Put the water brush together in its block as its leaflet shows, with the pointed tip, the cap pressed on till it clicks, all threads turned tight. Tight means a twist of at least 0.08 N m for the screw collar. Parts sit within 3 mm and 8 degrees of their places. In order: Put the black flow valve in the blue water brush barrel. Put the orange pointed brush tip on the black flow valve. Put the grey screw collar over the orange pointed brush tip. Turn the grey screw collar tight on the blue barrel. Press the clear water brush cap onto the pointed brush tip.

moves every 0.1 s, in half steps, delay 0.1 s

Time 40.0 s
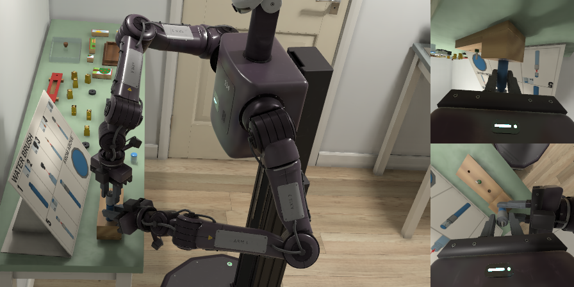C537 R463791564500600500581500441034e470699635 L461803565424538553443500418021e589776520

R503500504500496500500
R503498504500470500500
R501498503500440500500
R501498503499416502500
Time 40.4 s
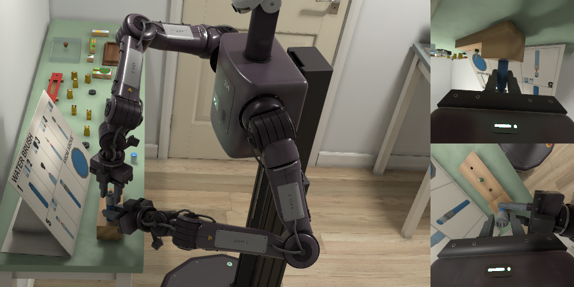C537 R463791564500600500590500456034e470699635 L461803565424538553443500418021e589776520

R504498502500400500500e514472491
R501498503500394500500
R501498503500392500500
R501498503500392500500e519470490
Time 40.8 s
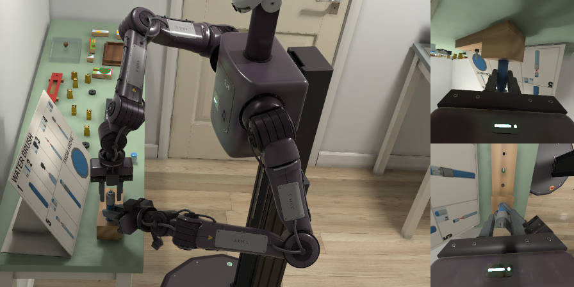C537 R463791564500600500595500530034e473693633 L461803565424538553443500418021e589776520

R502498501500392500500
R504498502498394499500e513484493
R503498504498394499500e503498499
R500498504499392502500e498504499
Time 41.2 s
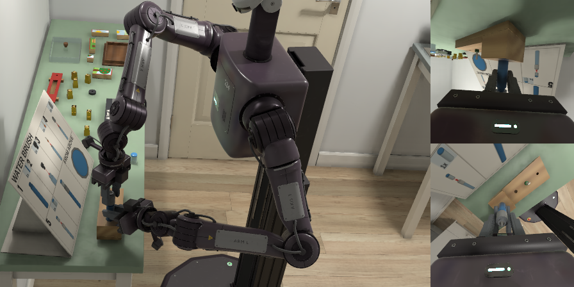C537 R463791564500600500532500595034e476687632 L461803565424538553443500418021e589776520

R501500503500392500500e502502496
R501500503500392500500e503500495
R502498501500392500500e502502496
R504498502500394500500e498504499
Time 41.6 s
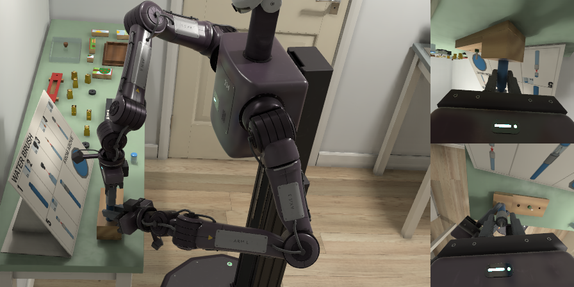C537 R463791564500600500460500592034e477687632 L461803565424538553443500418021e589776520

R504500502498392499500e498504499
R501498503498392499500e502500496
R501498503500392500500e502502496
R501498503500392500500e502502496
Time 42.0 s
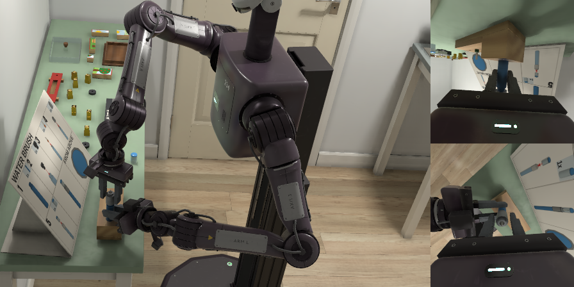C537 R463791564501600500402501522034e477687632 L461803565424538553443500418021e589776520

R501498503500394500500e500506496
R501498503500392500500e499506497
R503500504500394500500e499504497
R501498503500410500500
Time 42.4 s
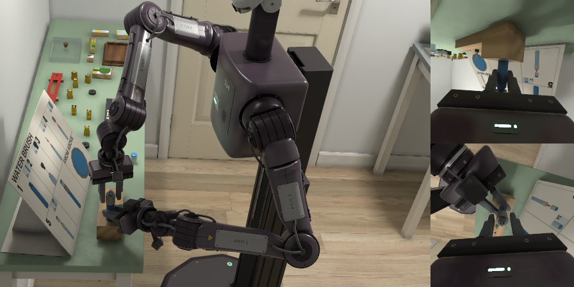C537 R463791564500600501418501443034e476687631 L461803565424538553443500418021e589776520

R502498501500428500500e504500497
R502498501498460499500
R500500504500488500500
R500498504500498500500
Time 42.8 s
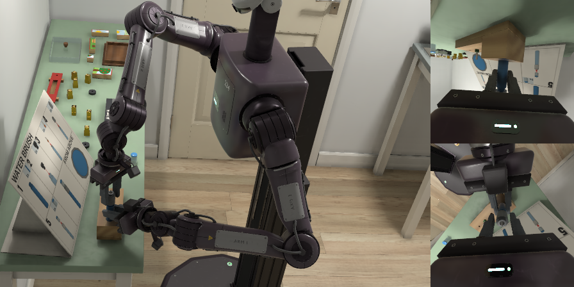C537 R463791564500600500441501419034e477687631 L461803565424538553443500418021e589776520

R504498502500500500466
hold
hold
hold
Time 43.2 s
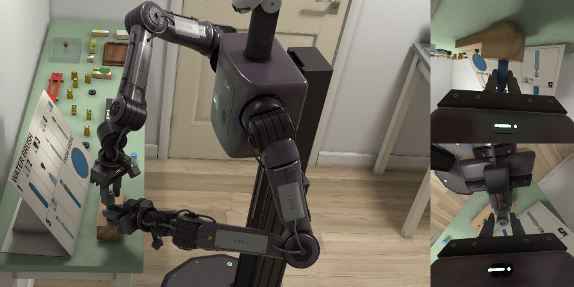C537 R463791564500600501442501419029e477687631 L461803565424538553443500418021e589776520

hold
hold
R501500503500506500500
R501500503500536500500
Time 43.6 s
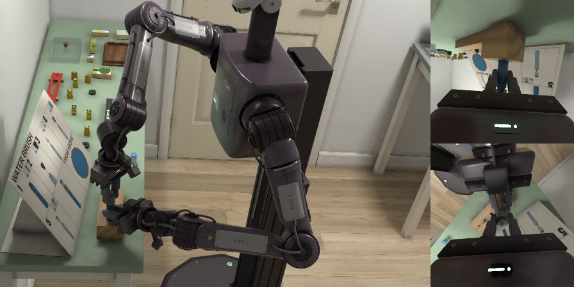C537 R463791564500600501441501419024e477687631 L461803565424538553443500418021e589776520

R501498503500570500500
R501500503499592502500
R501500503499602502500
R501500503500606500500
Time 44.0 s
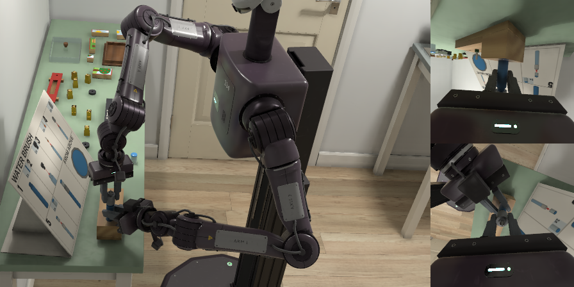C537 R463791564500600500404501473024e473692633 L461803565424538553443500418021e589776520

R501500503500608500500
R501500503499608502500
R501500503499608502500e489526503
R501500503500608500500e497508501
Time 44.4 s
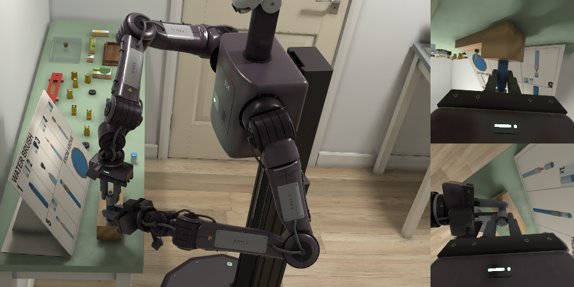C537 R463791564501600500410501544024e471698634 L461803565424538553443500418021e589776520

R501500503500606500500e502500496
R501498503501608503500e501502498
R501498503499608502500e499506497
R501500503500608500500e501502498
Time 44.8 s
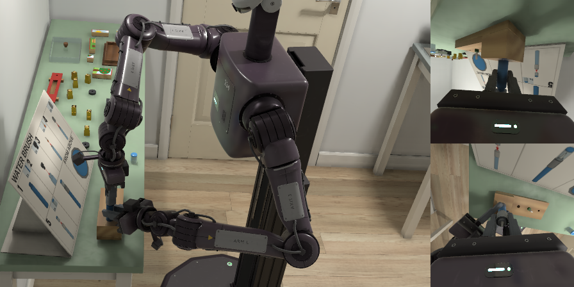C537 R463791564500600500473500596024e470699635 L461803565424538553443500418021e589776520

R500500504500608500500e503500495
R501498503500608500500e503500495
R501498503502608501500e503500495
R501500503502608501500e503500495
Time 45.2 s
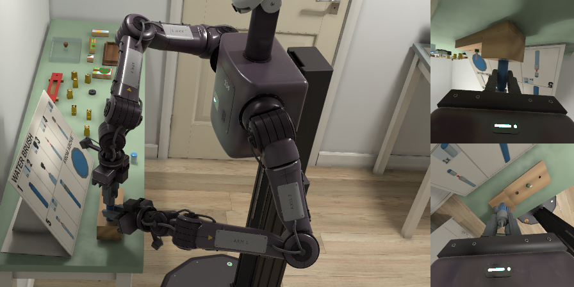C537 R463791564500600500553500585024e470699635 L461803565424538553443500418021e589776520

R500500504500608500500e502500496
R500500504500608500500e502500496
R500498504502608501500e501508494
R501500503502608501500e503504495
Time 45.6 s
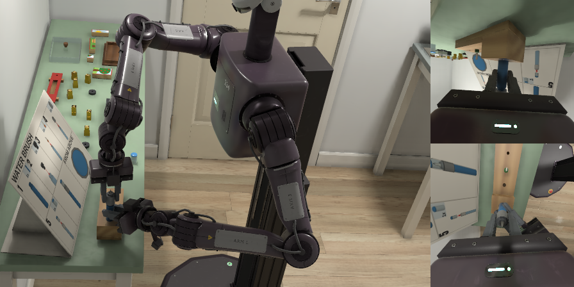C537 R463791564500600500600500508024e470699635 L461803565424538553443500418021e588776520

R503500504500606500500e505494496
R503498504500596500500
R503498504500582500500e497514496
R500500504500548500500
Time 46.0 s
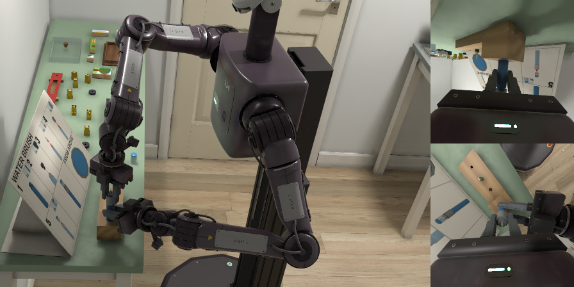C537 R463792564500600500579500439024e470700635 L461803565424538553442500418021e589776520

R501500503500516500500
hold
hold
R503498504500500500510
hold
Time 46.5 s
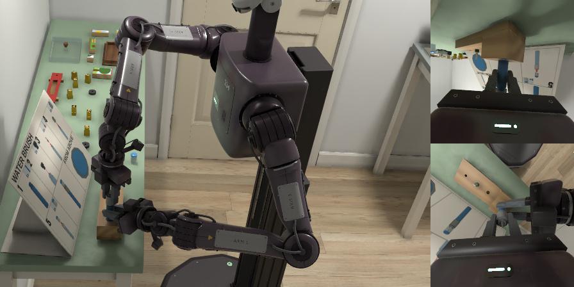C537 R463792564500600500574500433024e470701635 L461803565424538553443500418021e589776520

hold
hold
R501498503500494500500
R501498503500470500500
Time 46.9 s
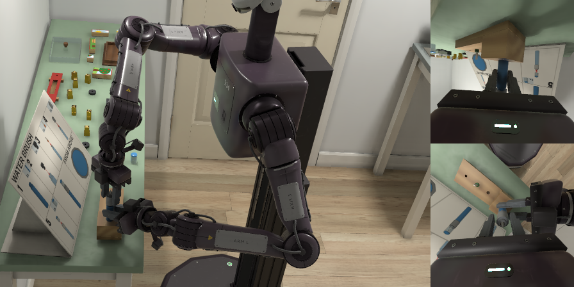C537 R463792564500600500575500433034e470700635 L461803565424538553443500418021e589776520

R501500503500440500500
R504500502500416500500e511478492
R504498502499400502500
R504498502499394502500e515468492
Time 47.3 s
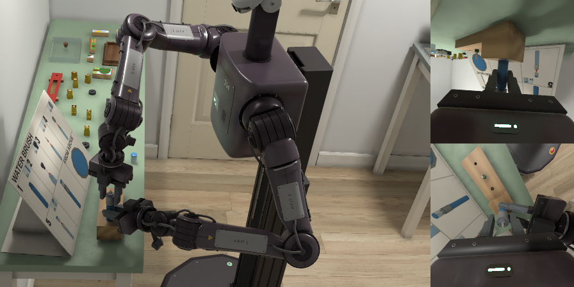C537 R463792564500600500598500479034e471696634 L461803565424538553443500418021e589776520

R501498503500392500500
R501498503500392500500
R501498503500394500500e519472490
R501498503500392500500e514482491
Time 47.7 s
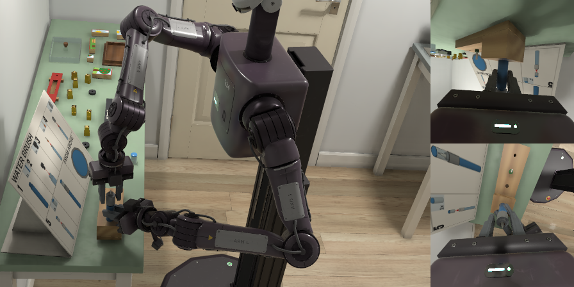C537 R463792564500600500587500549034e474691633 L461803565424538553443500418021e589776520

R501498503500392500500e505496496
R503500504500392500500e504498497
R501498503500394500500e504498497
R501498503500392500500e501502498
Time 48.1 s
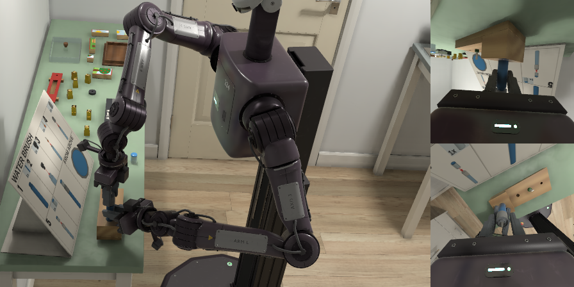C537 R463792564500600500522500598034e476688632 L461803565424538553443500418021e589776520

R501498503498392499500e498504499
R501498503498392499500e498504499
R501498503500392500500e502502496
R504498502500392500500e503502495
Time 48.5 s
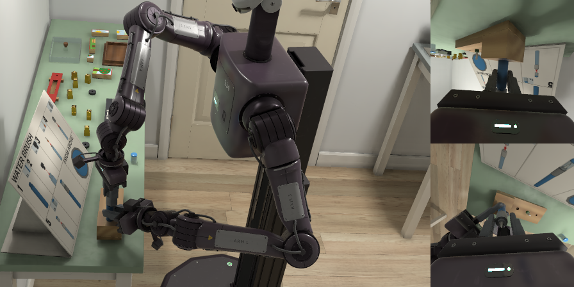C537 R463792564501600500442501582034e476687632 L461803565424538553443500418021e589776520

R504498502500392500500e502502496
R501498503500392500500e499504497
R501498503500392500500e501502498
R501500503498394499500e499504497
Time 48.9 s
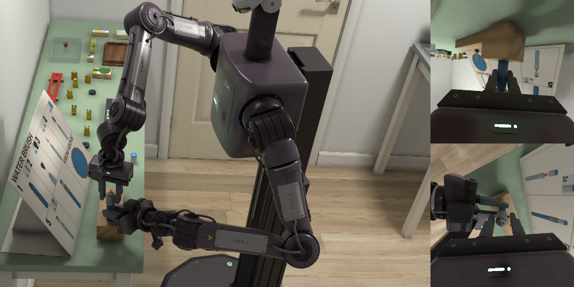C537 R463792564501600500400500502034e476687631 L461803565424538553443500418021e589776520

R503500504500396500500e502502496
R501498503500408500500e502502496
R502498501500428500500e499506497
R502498501500460500500
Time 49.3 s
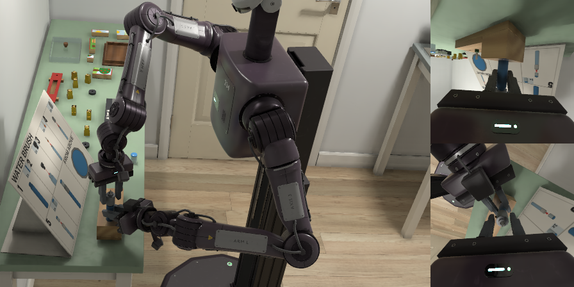C537 R463792564500600501421501439034e477687631 L461803565424538553443500418021e589776520

R501498503500486500500
hold
R503498504500502500466
hold
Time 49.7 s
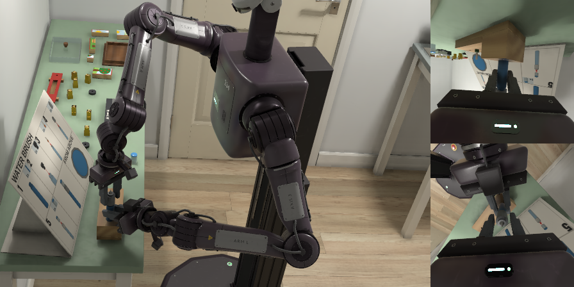C537 R463792564500600501434501425034e477688631 L461803565424538553443500418021e589776520

hold
hold
hold
hold
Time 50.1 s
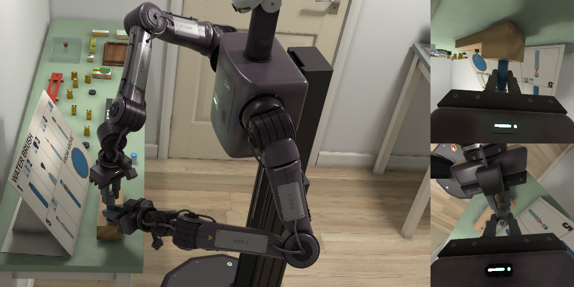C537 R463792564500600501433501426024e477688631 L461803565424538553443500418021e589776520

R501500503500506500500
R501500503500536500500
R501500503499568502500
R501500503499590502500
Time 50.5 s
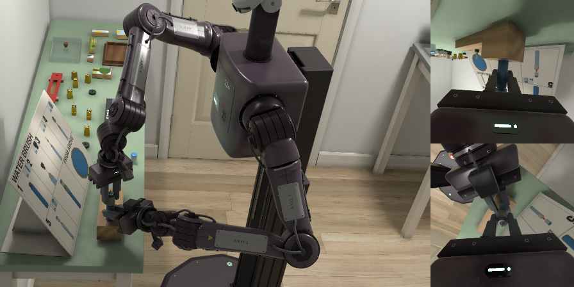C537 R463792564500600501415501447024e475690632 L461803565424538553443500418021e589776520

R501500503498602499500
R501500503498608499500
R501500503499608502500
R501500503500608500500
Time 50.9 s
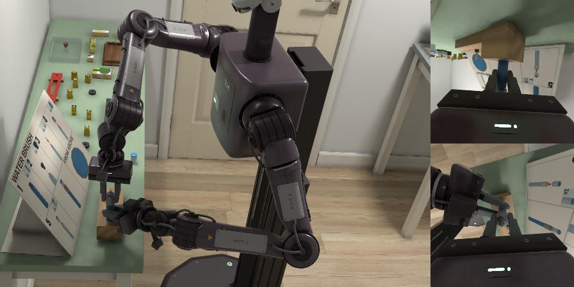C537 R463792564501600500401501515024e472695634 L461803565424538553443500418021e589776520

R501500503500608500500e494522499
R501500503499606502500e499506497
R501500503499606502500e501500498
R501500503500608500500e502500496
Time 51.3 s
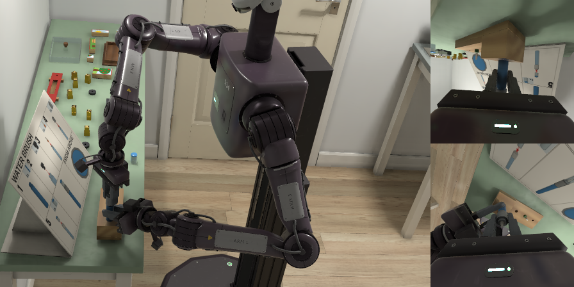C537 R463792564500600500444501583024e470699635 L461803565424538553443500418021e589776520

R501500503500608500500e500506496
R501500503502608501500e502504496
R500500504500608500500e503498495
R501500503500608500500e502500496
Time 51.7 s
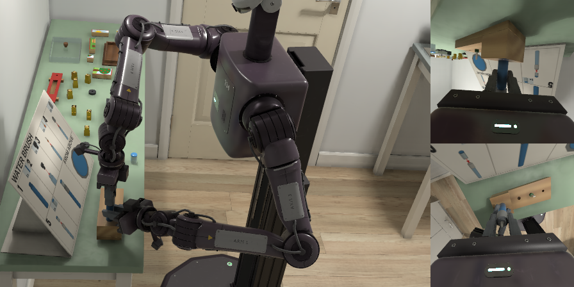C537 R463792564500600500524500597024e470700635 L461803565424538553443500418021e589776520

R500500504502608501500e503502495
R501500503502608501500e502504496
R501500503502608501500e502504496
R500500504500608500500e503498495
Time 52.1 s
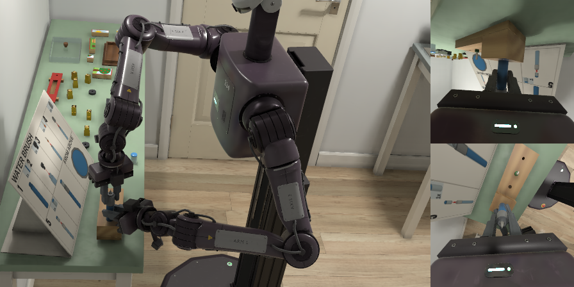C537 R463792564500600500588500547024e470700635 L461803565424538553443500418021e589776520

R502500505500608500500e501500498
R502500505502608501500e502502496
R501500503502606501500e504502493
R501500503500596500500e501506494
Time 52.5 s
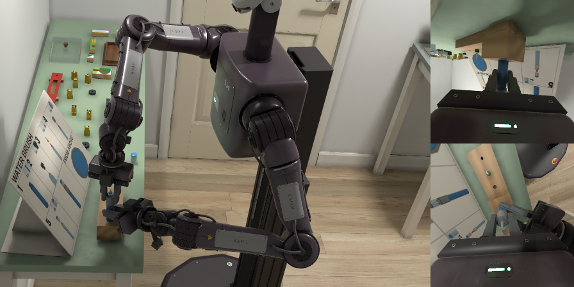C537 R463792564500600500594500466024e470699635 L461803565424538553442500418021e589776520

R501500503500582500500
R502500505500548500500
R502500505500516500500
hold
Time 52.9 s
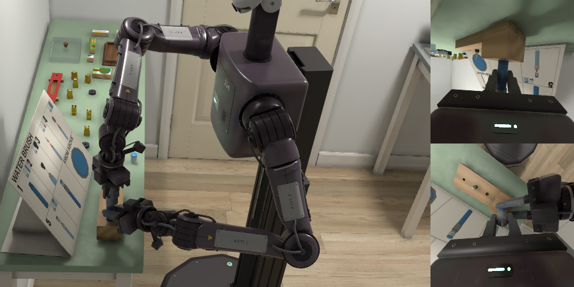C537 R463792564500600500567500426024e469701635 L461803565424538553442500418021e589776520

hold
R501500503500500500510
hold
hold
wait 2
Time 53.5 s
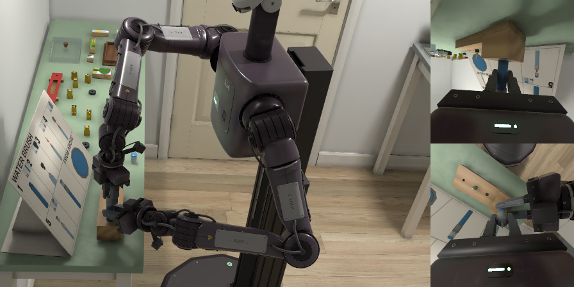C537 R463792564500600500567500425027e469702635 L461803565424538553443500418021e588776520

hold
R504498502500482500500
R504498502500454500500
R501498503500428500500e511478492
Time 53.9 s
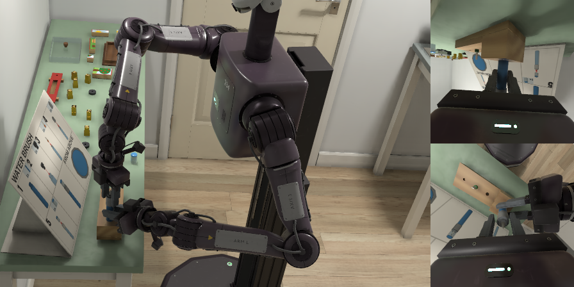C537 R463792564500600500574500433034e470701635 L461803565424538553443500418021e589776520

R501496503499406502500
R503498504499394502500
R503498504500394500500e515472488
R501498503500394500500
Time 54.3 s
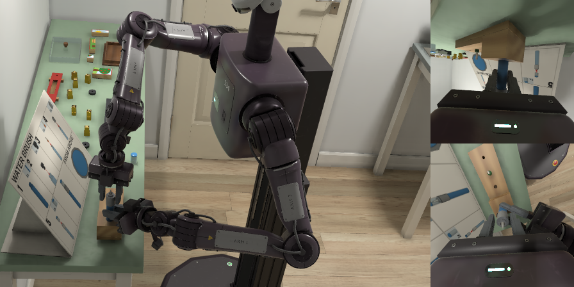C537 R463792564499600500599501490034e471696634 L461803565424538553443500418021e589776520

R502498501500392500500
R504498502500392500500
R501498503500392500500
R500498504500394500500e506492497
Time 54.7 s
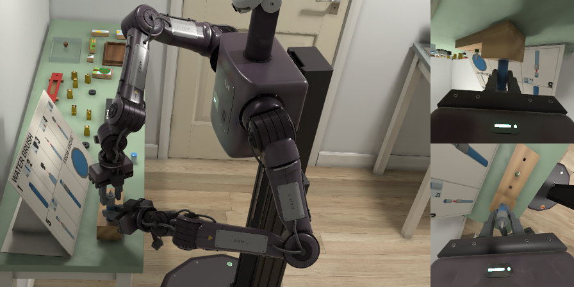C537 R463792564500600500575500567034e475689632 L461803565424538553443500418021e589776520

R503498504500394500500e500502500
R501500503498392499500e498506499
R501500503500392500500e499504497
R502498501499392502500e502500496
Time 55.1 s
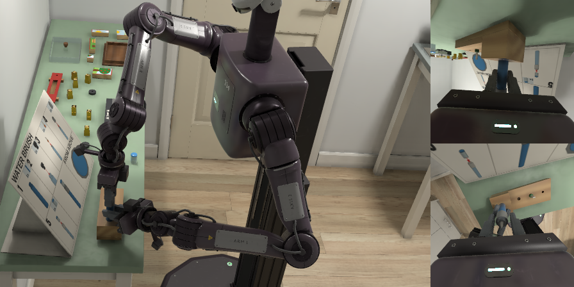C537 R463792564500600500501500600034e476688632 L461803565424538553443500418021e589776520

R504498502498392499500e501502498
R503498504500392500500e498506499
R501498503500394500500e499504497
R501500503500394500500e503500495
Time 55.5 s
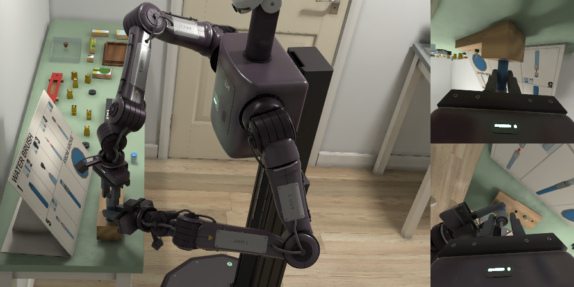C537 R463792564500600500426500568034e476688632 L461803565424538553443500418021e589776520

R501500503500392500500e502502496
R501498503500392500500e499506497
R501498503498392499500e499504497
R501498503498400499500e505496496
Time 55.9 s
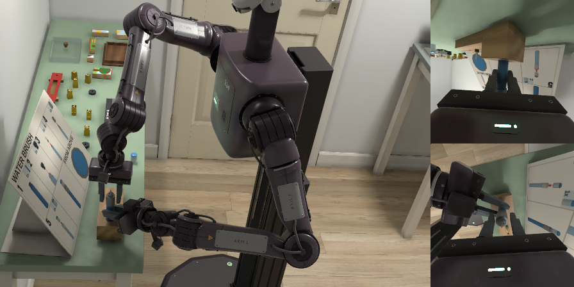C537 R463792564500600500400500492034e476688631 L461803565424538553443500418021e589776520

R503498504500416500500e503502495
R504498502500444500500
R502498501500476500500
R501498503
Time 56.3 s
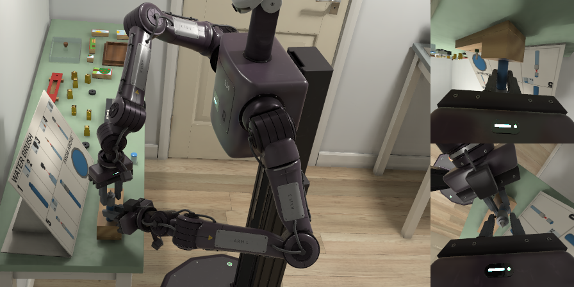C537 R463792564501600500425501433034e477688631 L461803565424538553443500418021e589776520

hold
R501498503500500500466
hold
hold
hold
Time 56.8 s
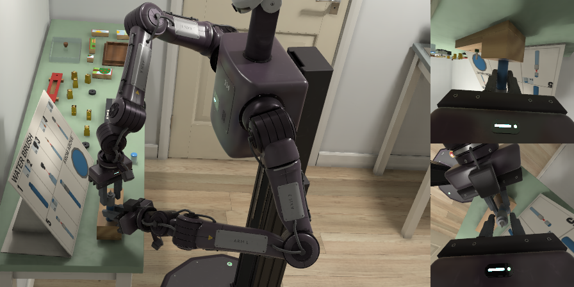C537 R463792564501600501426501433034e477687631 L461803565424538553443500418021e589776520

hold
hold
R503498504500526500500
R503500504499570502500
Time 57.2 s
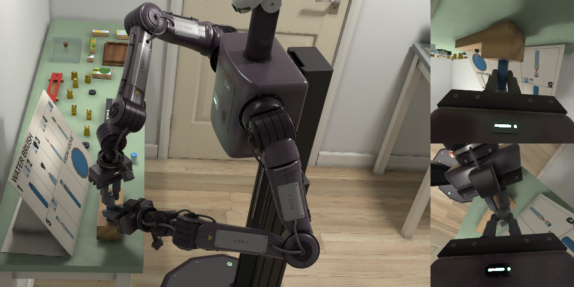C537 R463792564500600501424501435024e477687631 L461803565424538553443500418021e589776520

R501500503499598502500
R501500503500606500500
R501500503500608500500
R501500503500608500500
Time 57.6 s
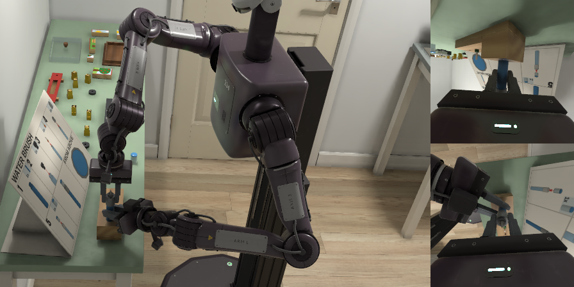C537 R463792564501600500400501503024e473693633 L461803565424538553443500418021e589776520

R501500503499608502500
R501500503499608502500e491524504
R501500503500608500500e497510501
R501500503500608500500e499506497
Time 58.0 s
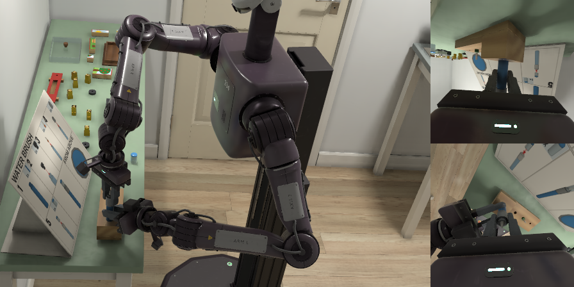C537 R463792564501600500435501576024e470700635 L461803565424538553443500418021e589776520

R501500503499608502500e499506497
R501500503499606502500e502500496
R501500503500606500500e503500495
R500500504500608500500e501506494
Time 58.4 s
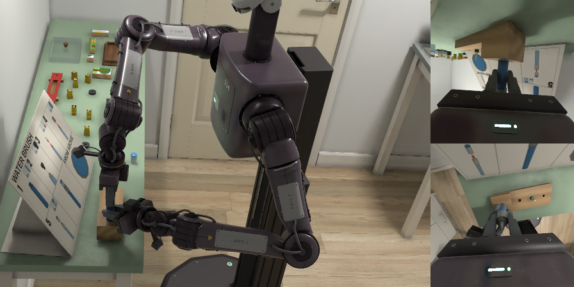C537 R463793564500600499513501599024e470700635 L461803565424538553443500418021e589776520

R500500504502608501500e503502495
R500500504502608501500e505494494
R501500503500608500500e502500496
R500500504502608501500e502502496
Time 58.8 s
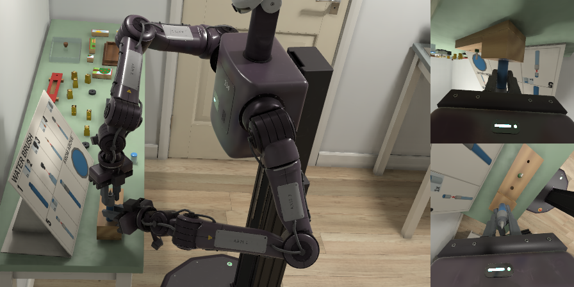C537 R463793564500600500582500557024e470700635 L461803565424538553443500418021e588776520

R500500504502608501500e503502495
R500500504500608500500e500506496
R502500505500600500500e503498495
R502500505502584501500
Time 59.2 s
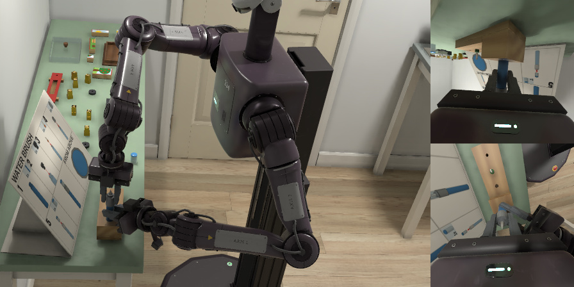C537 R463793564500600500598500478024e470700635 L461803565424538553442500418021e588776520

R503498504502568501500e502508492
R501500503500554500500e504494497
R501500503499540502500
R501498503499530502500
